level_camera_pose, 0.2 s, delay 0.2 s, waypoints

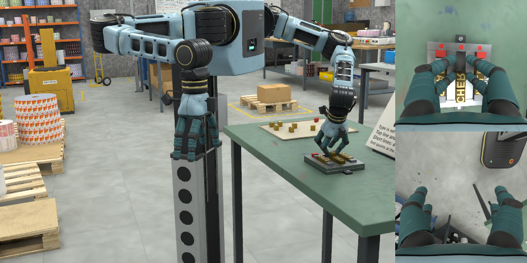R -13 299 999, 0 100 0, 46 0 89, 112, tips 19 -66 131, 19 66 131, -19 66 131, -19 -66 131. L 434 454 1437, -1 90 44, 95 -13 27, 15, tips 19 16 131, 19 -15 131, -19 -16 131, -19 16 131. Base. Camera 1369, -1 25 97, 100 4 0
R497575500500600500546500589112t500500500i500500500m500500500r500500500 L609614609499590544595487527015t500500500i500500500m500500500r500500500 B500500500

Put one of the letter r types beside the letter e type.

L610615608489591541596499527015m500511496r500489496 B499500500
